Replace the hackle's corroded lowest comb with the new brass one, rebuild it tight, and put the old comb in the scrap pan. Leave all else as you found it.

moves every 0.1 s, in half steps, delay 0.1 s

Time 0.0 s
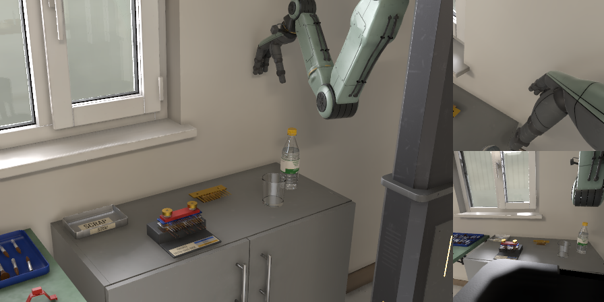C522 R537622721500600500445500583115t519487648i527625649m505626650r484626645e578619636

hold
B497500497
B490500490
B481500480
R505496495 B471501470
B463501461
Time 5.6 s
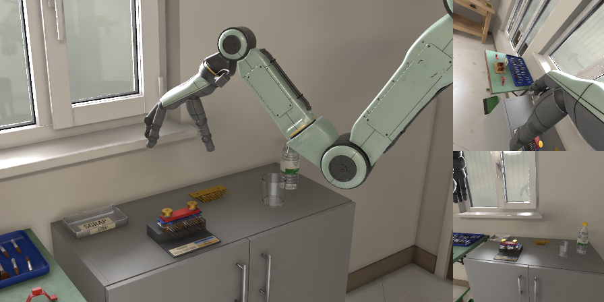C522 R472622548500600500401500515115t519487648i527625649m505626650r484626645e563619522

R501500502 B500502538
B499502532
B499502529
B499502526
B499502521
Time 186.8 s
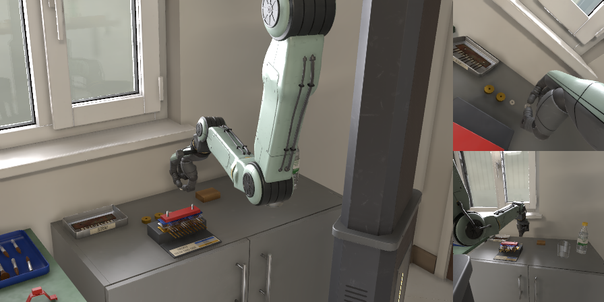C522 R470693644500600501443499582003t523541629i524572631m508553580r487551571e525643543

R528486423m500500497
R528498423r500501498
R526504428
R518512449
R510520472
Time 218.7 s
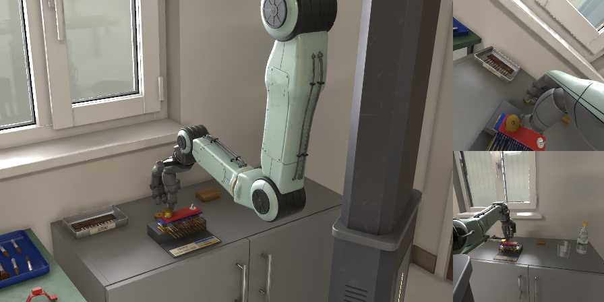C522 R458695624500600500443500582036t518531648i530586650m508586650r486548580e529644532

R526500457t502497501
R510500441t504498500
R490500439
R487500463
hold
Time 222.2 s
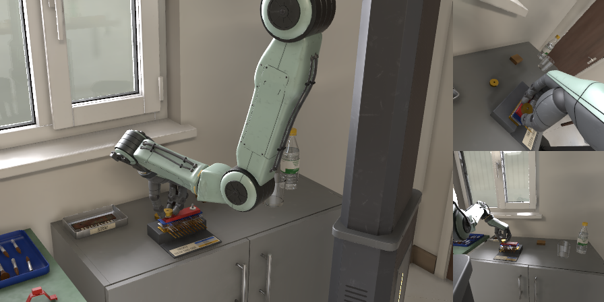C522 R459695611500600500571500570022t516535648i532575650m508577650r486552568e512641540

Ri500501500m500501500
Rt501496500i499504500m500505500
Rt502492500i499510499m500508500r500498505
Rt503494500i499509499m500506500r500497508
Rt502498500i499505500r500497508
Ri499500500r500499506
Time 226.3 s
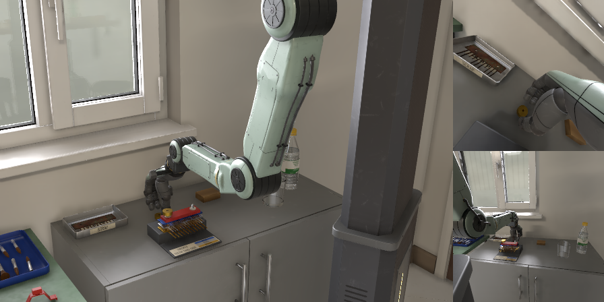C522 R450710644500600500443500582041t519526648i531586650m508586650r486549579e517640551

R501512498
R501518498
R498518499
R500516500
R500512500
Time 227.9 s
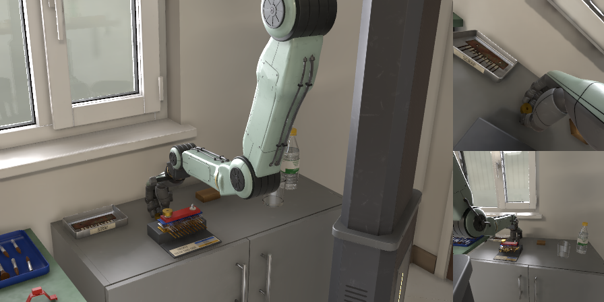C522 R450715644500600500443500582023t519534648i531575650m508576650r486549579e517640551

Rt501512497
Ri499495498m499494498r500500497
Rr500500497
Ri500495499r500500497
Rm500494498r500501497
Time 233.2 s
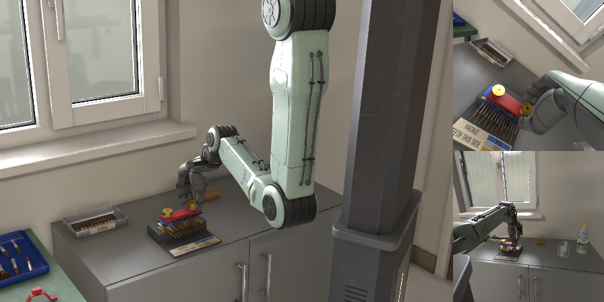C522 R477694623500600500443500582040t519527648i531585650m508586650r486550577e534644523

hold
hold
R493500511
R484500520
R472500513
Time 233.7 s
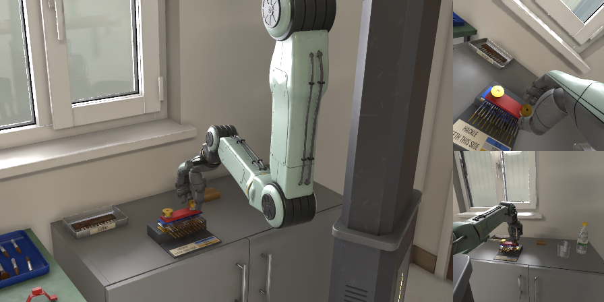C522 R475694625500600500443500582041t519525648i531585650m508586650r486548579e533644526

R461500506
R463500515t502506500
R471498531t502509500
R491498541t499511499
R511498542t496511499
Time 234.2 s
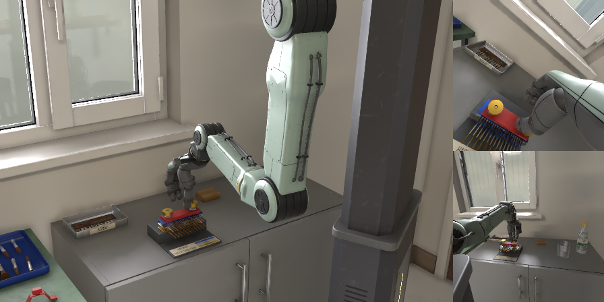C522 R468694630500600500443500582041t526525649i531585650m508586650r486548579e529644533

R533500530t493507499
R543502510t492501500
R540502484t493497500
R529502469t495494501
R509502459t498491501
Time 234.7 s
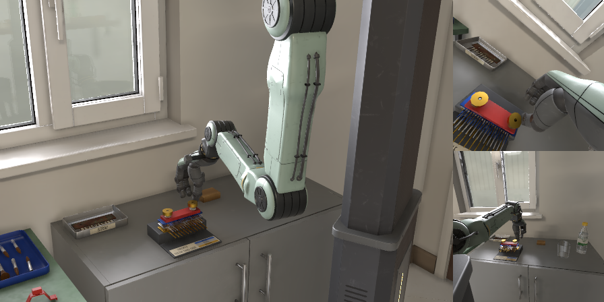C522 R476694632500600501443500582031t515536647i531585650m508586650r486548579e531644530

R488502459t501490501
R469502471t506491501
R458500488t510496501
R458500511t511502501
R469500531499500502500t509508500
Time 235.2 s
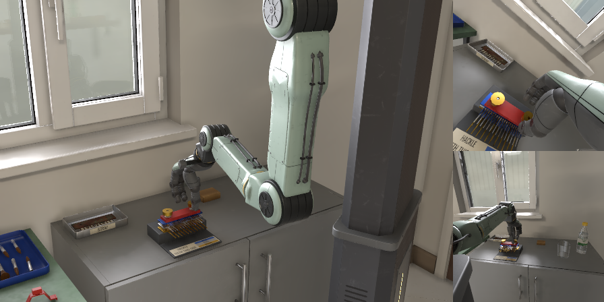C522 R470694626501600500443500582050t519516649i531585650m508586650r486548579e531644529

R491500541t504511499
R514498541t499512499
R532498527t495509499
R543502510t491503500
R541504486t490498500
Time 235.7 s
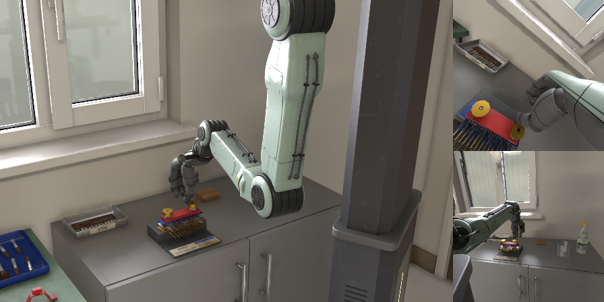C522 R473694635500600500443500582031t525536647i531585650m508586650r486548579e529644534

R530504467t492493501
R510504457t495489502
R489504456t500486502
R469504469t505488502
R458500488t509494502
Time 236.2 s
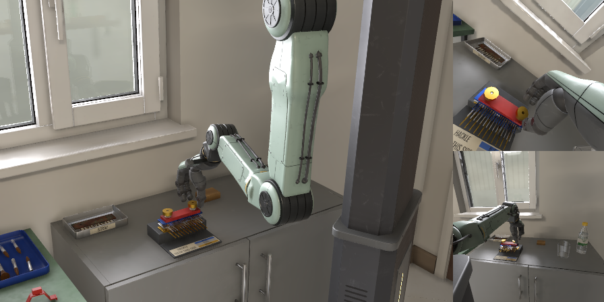C522 R474694626500600500443500582045t511521648i531585650m508586650r486548579e533644527

R458500511t510501501
R469500531t508507500
R491500541t505511499
R514498541t500512499
R532498527t494510499
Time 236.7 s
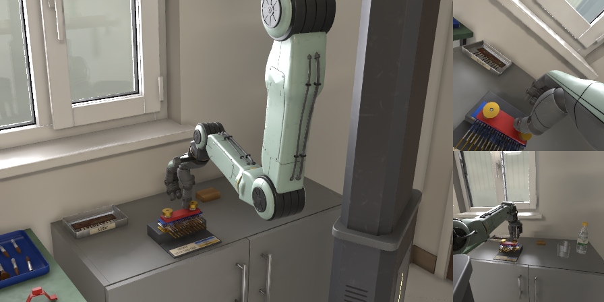C522 R468694632500600500443500582044t529522649i531585650m508586650r486548579e529644533

R543500510t491505500
R543504487t489499500
R532506467t491493501
R510504457t494489501
R489504456t499486502
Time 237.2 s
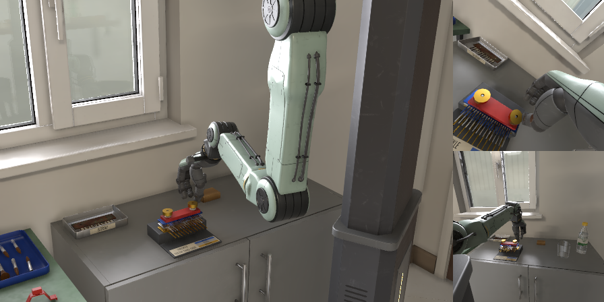C522 R477694630500600500443499582032t512534647i531585650m508586650r486548579e532644529

R469504469t504488502
R458502486t509494502
R458500511t511501501
R469500531t509506500
R491500541t505511499
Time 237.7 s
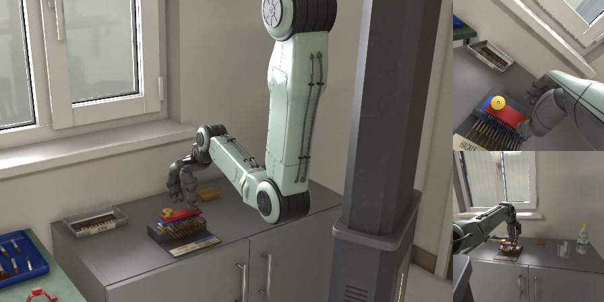C522 R468695628500600500443500582051t523516650i531585650m508586650r486548579e530644531

R509498542t500512499
R513498527t494511499
Rt491506499
Rt491502500
Rt493499500
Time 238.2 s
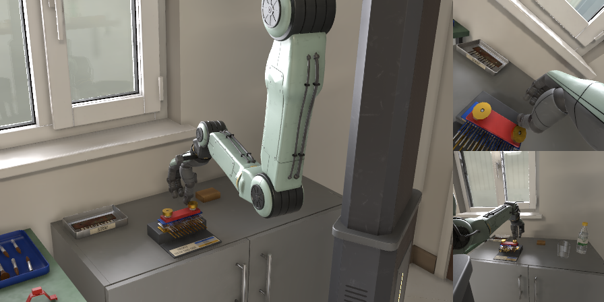C522 R469694634500600500443500582034t522532648i531585650m508586650r486548579e529644535

R504502499t494497500
R520502501t496495500
R535502499t498494501
R537502485t499493501
R527502468t500491501
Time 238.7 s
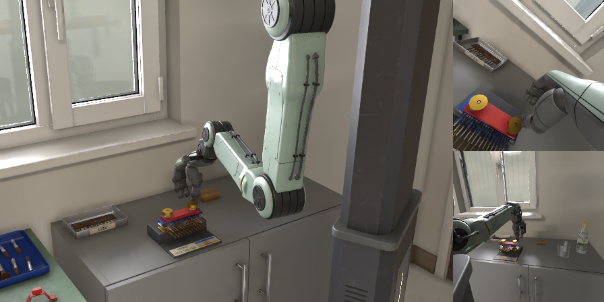C522 R475694634500600500443500582035t515532648i531585650m508586650r486548579e530644532

R507500458t502491501
R486500459t504492501
R468502473t506496501
R458500493t507500501
R463500515t505504501
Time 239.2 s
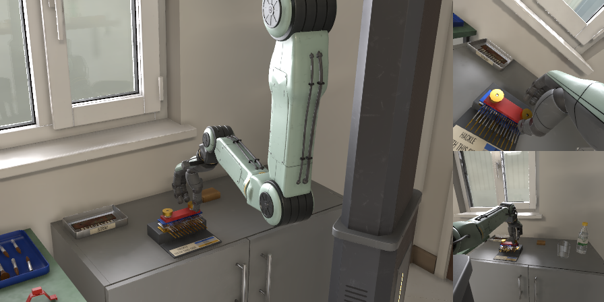C522 R471695626500600500443500582048t518518649i531585650m508586650r486548579e532644528

R473500532t504507500
R491498539t501510499
R507498541t497511499
R506498537t493510499
R503500528t489505499
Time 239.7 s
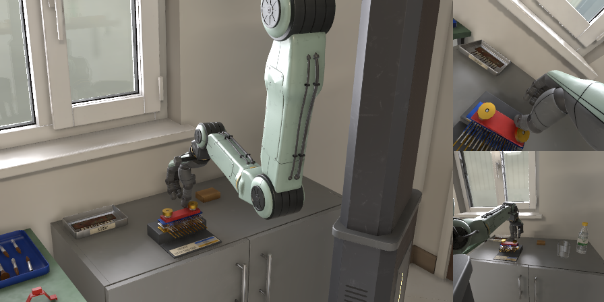C522 R468695634500600500443500582038t524529649i531585650m508586650r486548579e528644536

R525500515t494500499
R551500504t498497500
R553500479
R539500455
R510500441t501499500
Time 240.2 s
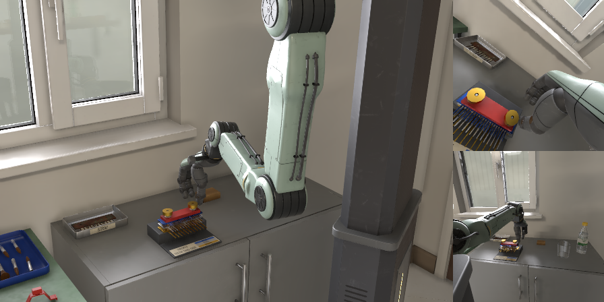C522 R478695633499600500443500582039t519528649i531585650m508586650r486548579e530644533

R487500440
R485500463
hold
hold
hold
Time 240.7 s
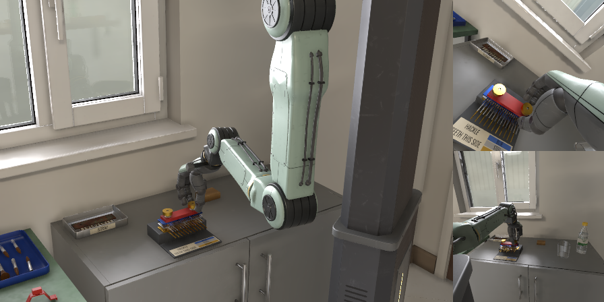C522 R477695623500600500443500582039t519527648i531585650m508586650r486548579e534644523

Rt500501500i500498500m500498500
Rt500505500i500495500m500495500
Rt500508500i500491500m500491500
Rt500510500i500490500m500490500
Rt500509500i500495500m500495500
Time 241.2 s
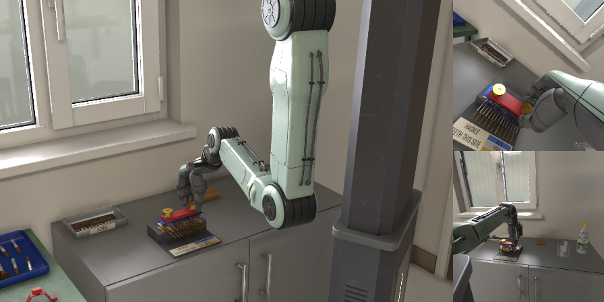C522 R477695623500600500443500582024t520534649i531577650m508577650r486548579e534644523

Rt500498500i499500500m500495500
Rt500505498i499495498m500497498
Rt501513496i498491497m500494497r500500497
R500500500500504500500t501514496r500500496
R501500498500522500500
R502500501500542500500m500494498r500500497
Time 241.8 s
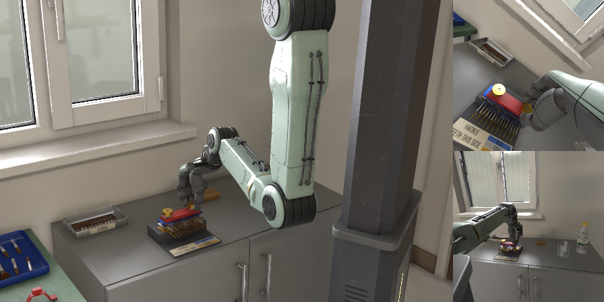C522 R477695623500600500446500584021t519536648i531576650m508575649r486548576e535644523

R502500501500552500500i499492498r500500497
R500500500501552498500t503513497r500500497
R500500500501552498500r500501497
R500500500500556500500r500501497
R500500500500558500500t504513497r500501497
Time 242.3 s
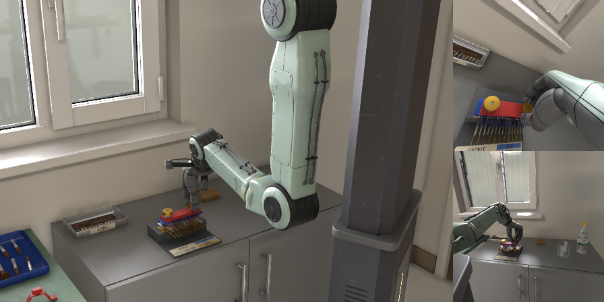C522 R477695623500600500492500600020t518536648i531575650m508575650r486549572e534644525

R500500500500560500500r500501497
R498500499498560499500t505514496r500501498
R498500501498560499500r500502498
R498500501500560500500
R498500501500560500500t507516496i498492498m499493497
